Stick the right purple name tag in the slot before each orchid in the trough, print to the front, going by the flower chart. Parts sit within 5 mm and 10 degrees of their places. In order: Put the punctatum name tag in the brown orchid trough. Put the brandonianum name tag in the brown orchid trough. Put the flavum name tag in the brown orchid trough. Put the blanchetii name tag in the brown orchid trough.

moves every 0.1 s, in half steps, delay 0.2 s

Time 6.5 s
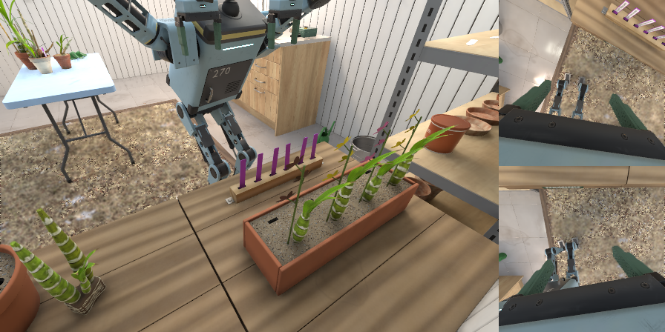C537 R461538450500600499429499430110e384490453 L525538476500600500428500430110e564502540

hold
B500499500
B501496499
B503492497
B505488495
B506483494
B506480493
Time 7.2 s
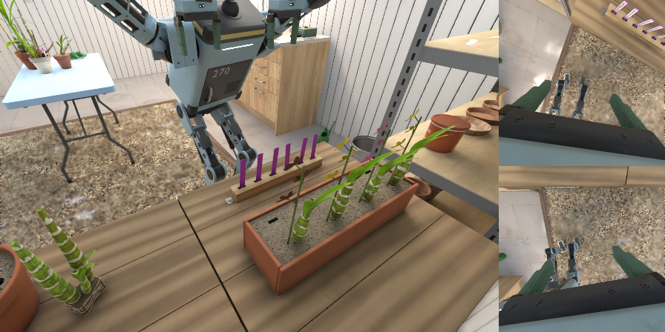C537 R459538449500600499429499430110e382490451 L523538474500600499428499431110e562502536

B507476492
B509473490
B510471489
B511468488
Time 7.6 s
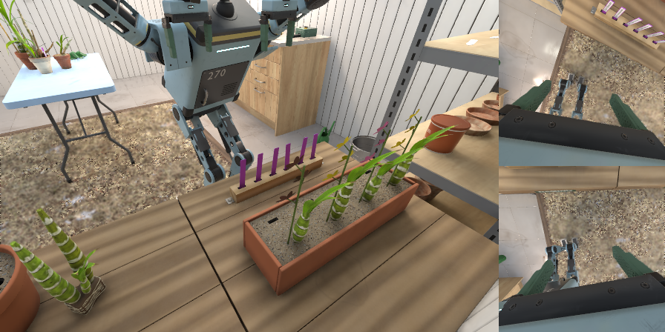C537 R452538440500600499427499432110e374490443 L517538464500600499426499432110e557502525

B511466488
B512464487
B512463487
B512462486
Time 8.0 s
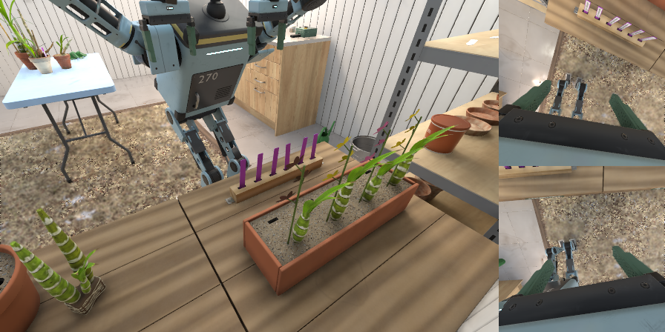C537 R441538427500600499425499434110e363490433 L506538448500600500424500435110e548502507

B513461486
B513461486
B512462486
B512462486
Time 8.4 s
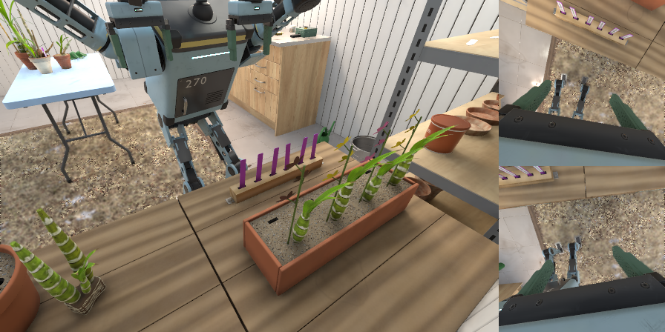C537 R427538412500600499422499438110e350490421 L494538431500600500421500438110e538502488

B512463487
B511466488
B511468488
B510470489
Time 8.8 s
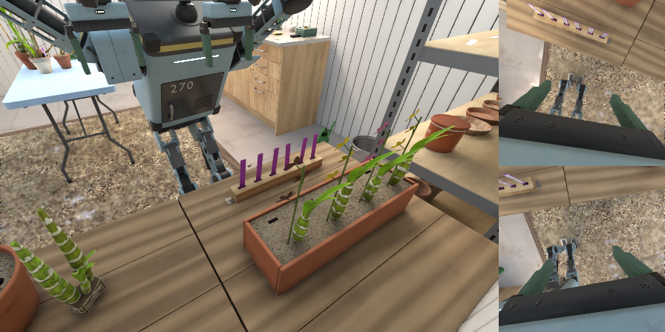C537 R413538398500600499419499441110e336490411 L480538414500600500419500442110e527502470

B509473490
B508476492
B507480493
B505483494
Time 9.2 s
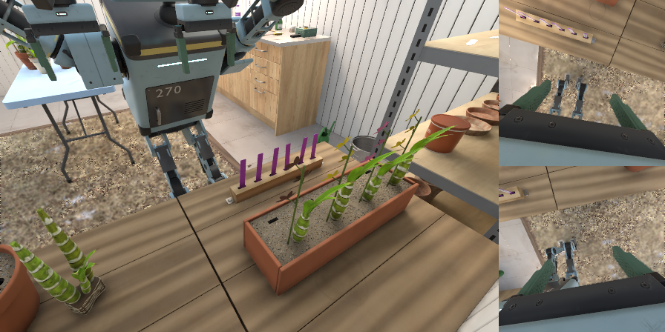C537 R402539388500600499418499443110e326490403 L470539402500600500417500444110e519502457

B504487495
B503491497
hold
hold
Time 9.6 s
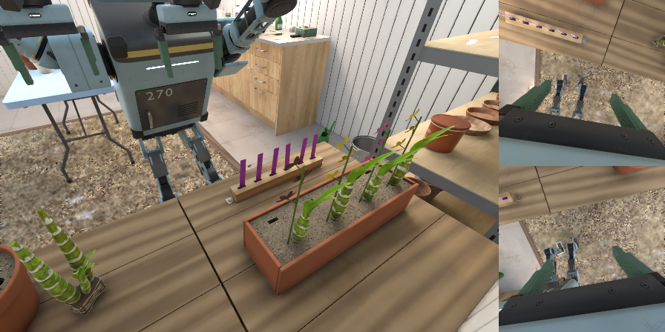C537 R396539383500600499417499445110e321490400 L464538395500600500416500446110e514502451

hold
hold
hold
hold
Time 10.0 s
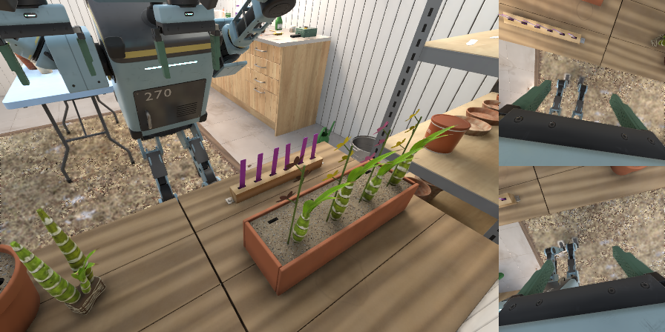C537 R396538383500600499417499445110e321490400 L464538395500600500416500446110e514502451

hold
hold
L514514501496500496460
L532530502490500495460
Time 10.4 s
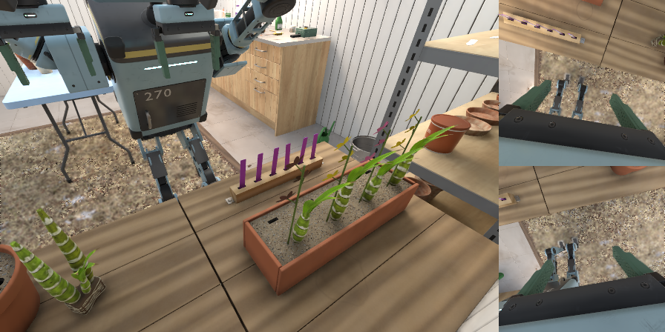C537 R396538382500600499417499445110e321490400 L464538395500600500416500446110e514502450

L554548502483500491460
L570562503479500487460
L578570505477500483460
L582572505475500484471
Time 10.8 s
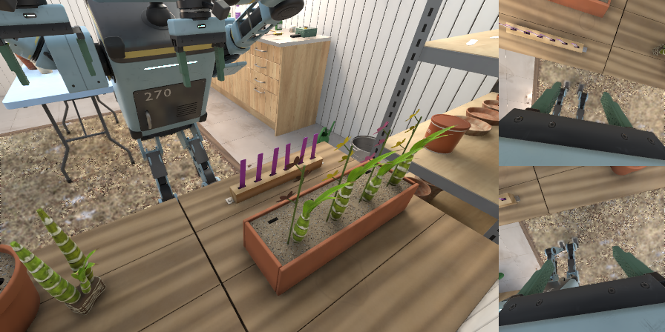C537 R396538382500600499417499445110e321490400 L474548395507599488416499446062e524505456

L582574505475502484500e559528550
L582574505475502484500e553528551
L582574505475500484500
L583572507475500484500
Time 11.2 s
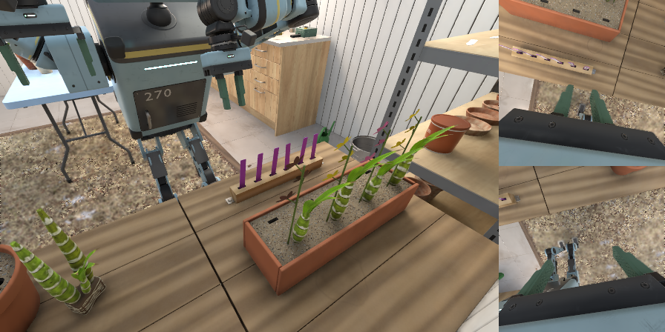C537 R396538382500600499417499445110e321490400 L492564396519594470416500446033e537512466

L581570507475500484500
L574564505477500485500
L558550504483500489500
L538534503487500491500
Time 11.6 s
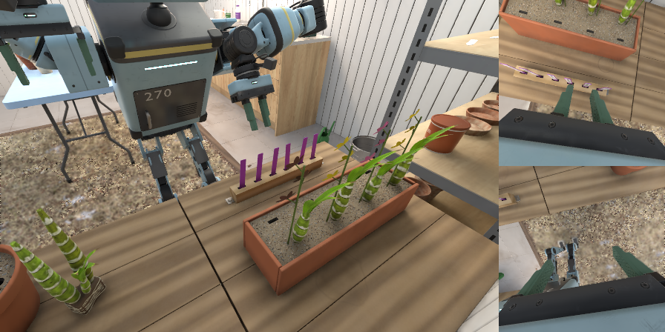C537 R396538382500600499417499445110e321490400 L509579397529584454416500446033e547521477

L518518501
L506506500
hold
hold
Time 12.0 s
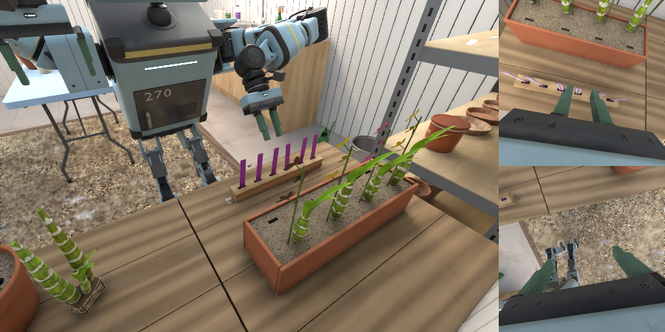C537 R396538382500600499417499445110e321490400 L514584398532580449416500446033e549525480

L510508493498500504500
L517518485494502506500
L521530479494502506500
L519540479496502506500e502522496
L511552481
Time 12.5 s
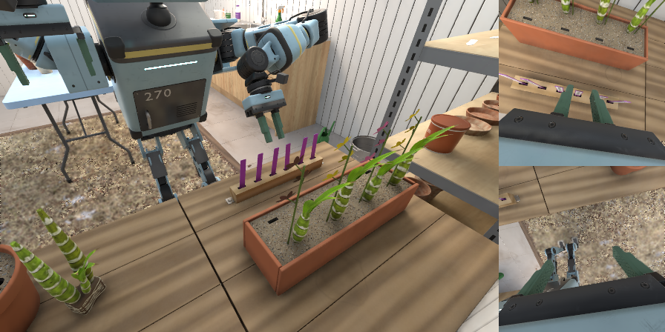C537 R396538382500600499417499445110e321490400 L517587395529580447415496447033e551529481

L503560486500500502497
L499556492500500500500
L498542498500500500497
L498522500
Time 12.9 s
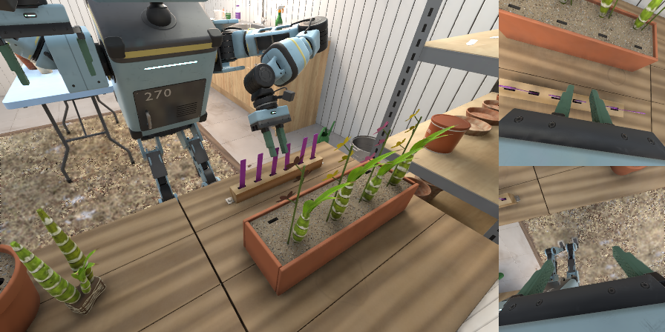C537 R396538382500600499417499445110e321490400 L519598392528580447415494447030e551535478

L500508500500500500497
hold
L500500500500500500497
L500498500
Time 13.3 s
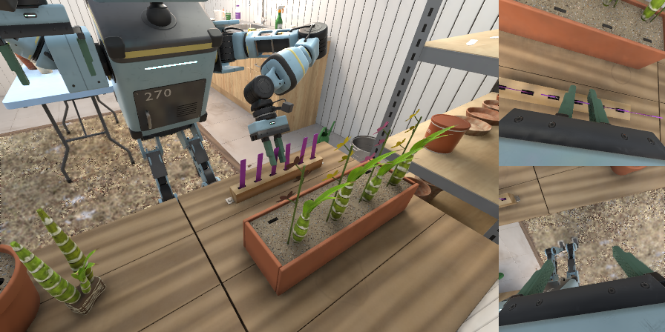C537 R396538382500600499417499445110e321490400 L519602392528580447415494447024e551536478

L500498500500500500497
hold
L500500500500500500497
hold
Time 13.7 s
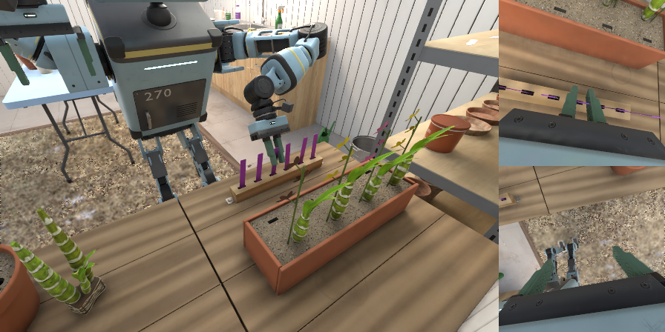C537 R396538382500600499417499445110e321490400 L519602392528580447415494447018e551536478

L500500500500500500497
L500500500500500500497
L500500500500500500497
hold
L500500500500500500497
hold
L500486500
L502468502
L506446500
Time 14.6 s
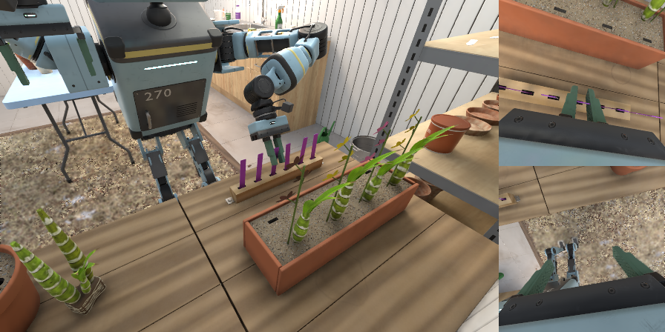C537 R396538382500600499417499445110e321490400 L519601392528580447415494447017e551536478

L512430497e497460514
L529424486500500498500e497458516
L548430475502500496500e497464514
L568444465506500496500
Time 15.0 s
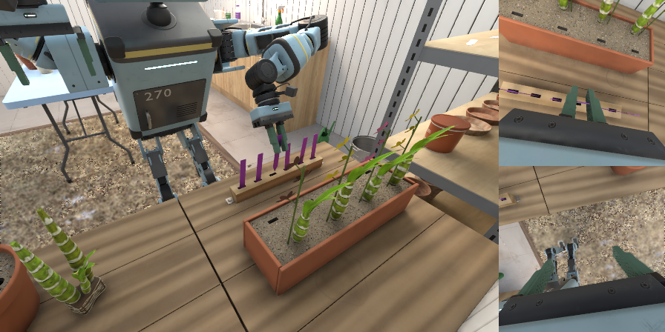C537 R396538382500600499417499445110e321490400 L522587391528580447415494447017e551528481

L582456461506500494500
L590470464
L596480472502500496500
L603492481
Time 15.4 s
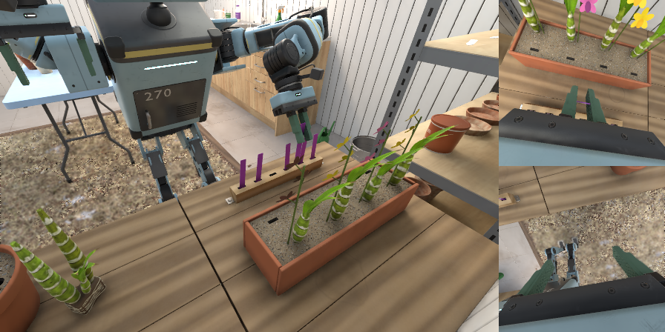C537 R396538382500600499417499445110e321490400 L538577383531580449415499447017e550525482

L604498489
L604504493
L604504493
L600504491
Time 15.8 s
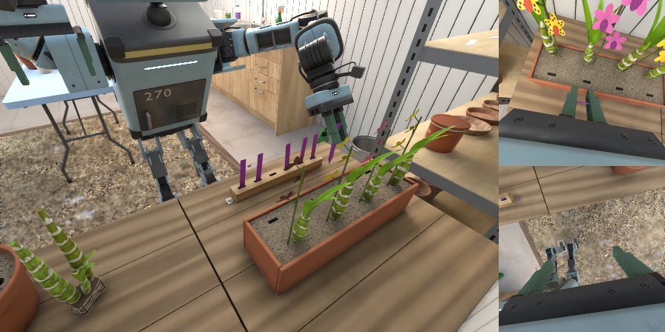C537 R396538382500600499417499445110e321490400 L560576380531581450415500447017e552529484

L594502492e499510488
L576502493e497506486
L554502496
L528502498
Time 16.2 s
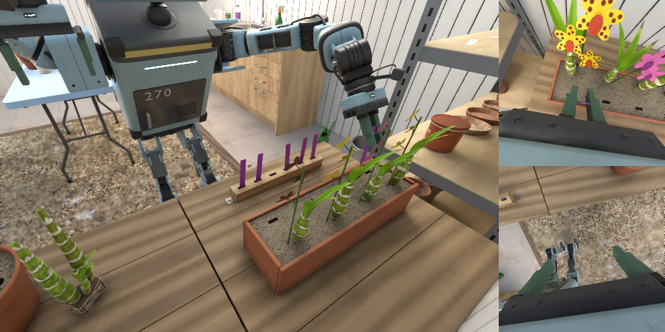C537 R396538382500600499417499445110e321490400 L580577379531580449415500447017e552531483

hold
hold
hold
L496510498
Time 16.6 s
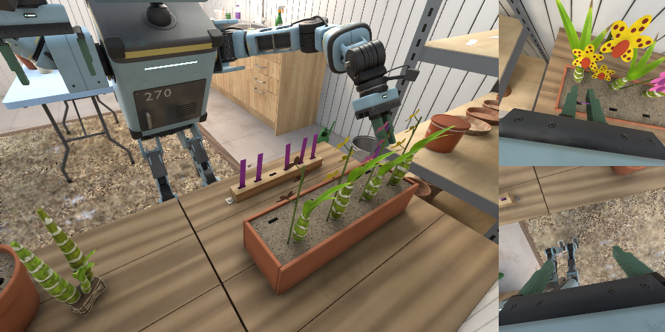C537 R396538382500600499417499445110e321490400 L584577378531580449415500447017e551532482

L492518497
L492518497
L496514498
L498520500
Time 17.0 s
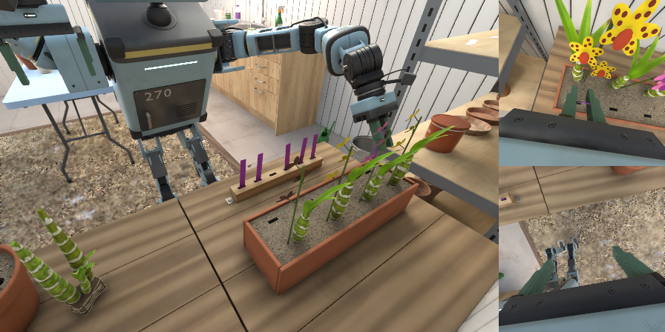C537 R396538382500600499417499445110e321490400 L583580378532580449415500447017e552533482

L500528500
L500536500
L500538500
L500534502
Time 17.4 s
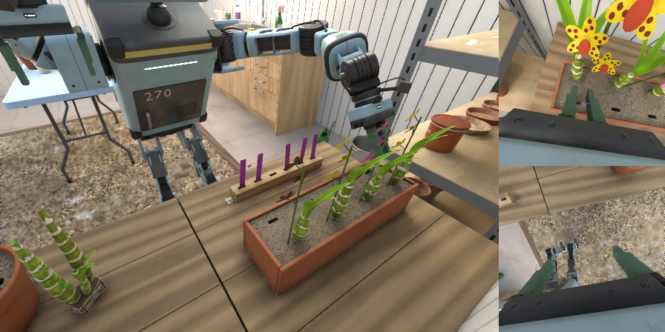C537 R396538382500600499417499445110e321490400 L582585378532580449415500447017e552535481

L500528502
L500516500
hold
hold
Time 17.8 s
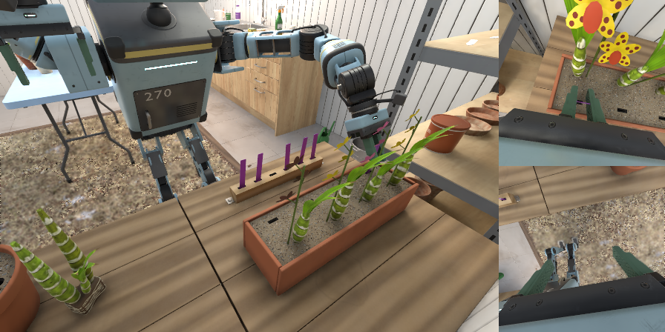C537 R396538382500600499417499445110e321490400 L582591378532580449415500447017e552538481

L500502500500500500515
hold
hold
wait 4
L500498500
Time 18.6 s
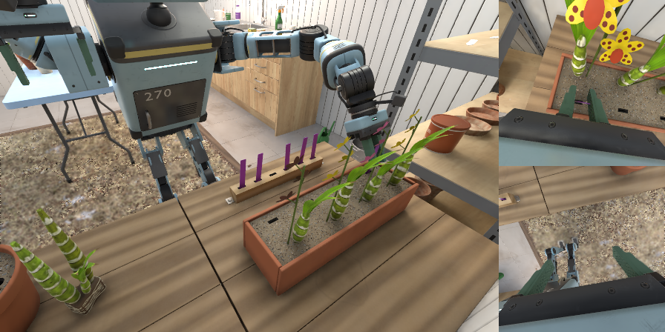C537 R396538382500600499417499445110e321490400 L582591378532580449415500447032e552538481

hold
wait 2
L491492513
L482484529
L467474550
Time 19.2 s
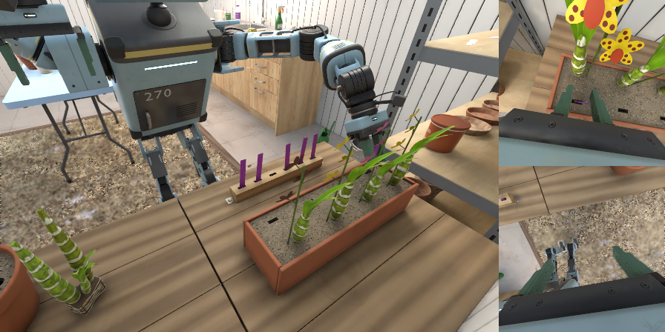C537 R396538382500600499417499445110e321490400 L582591378532580449415500447032e553538482

L452468561e512474567
L431474549
L412482528500500502500
L398494505
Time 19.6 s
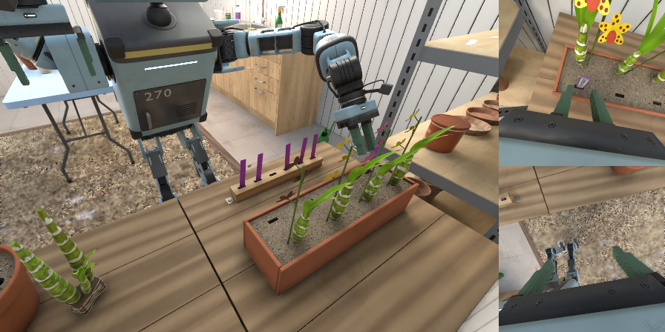C537 R396538382500600499417499445110e321490400 L574585389532580449415500447032e555533494

L395498491498500502500
L395502485
L395502483500502502500e487484457
L395502483500502504500e483482449
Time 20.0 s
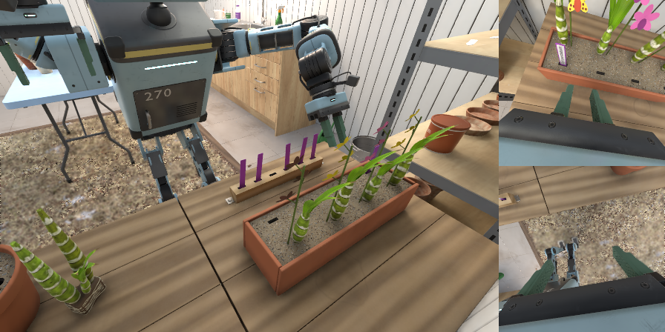C537 R396538382500600499417499445110e321490400 L553584390531580448415499447032e554531491

L395502483e483486449
L395502483498500502500e478492441
L397502485e472490436
L397504485498500502500e468492434
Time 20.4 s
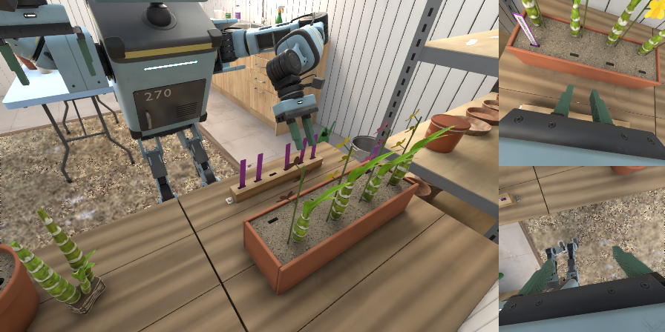C537 R396538382500600499417499445110e321490400 L530584386530580448415497447032e550528480

L397502485e464488434
L401502484498500502500
L407500486
L427502491500500502500
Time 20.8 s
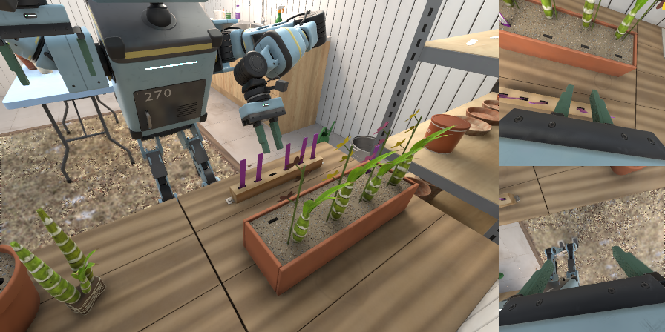C537 R396538382500600499417499445110e321490400 L508585382529580447415496447032e542526465

L451500493
L476500496
hold
hold
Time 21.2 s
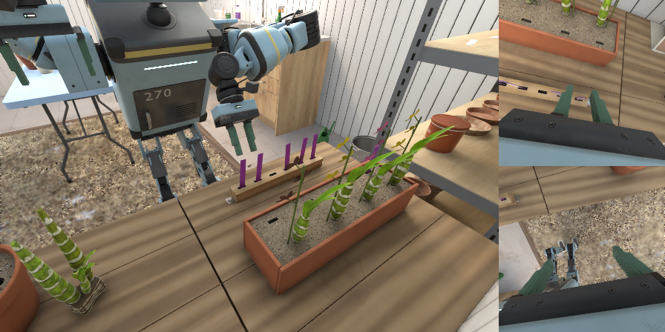C537 R396538382500600499417499445110e321490400 L494585380528580447415495447032e537526457

hold
hold
L504518494
L507536487
L509554483
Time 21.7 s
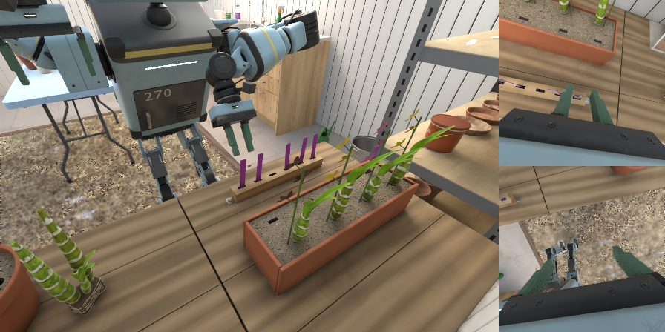C537 R396538382500600499417499445110e321490400 L494585380528580447415495447032e537527457

L505562486500500502497
L501560492
L500546496498500500497
L498526498
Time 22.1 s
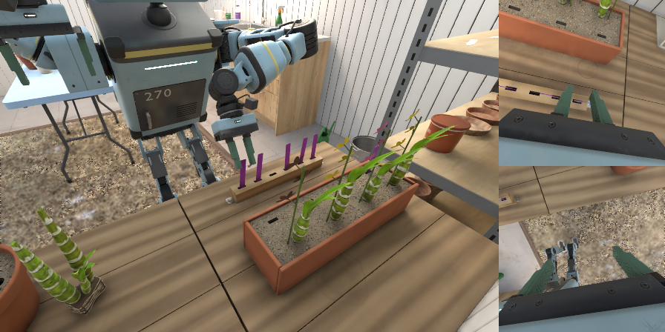C537 R396538382500600499417499445110e321490400 L495597377528580447416494447029e536534454

L498510500500500500497
L500500500
L500498500500500500497
hold
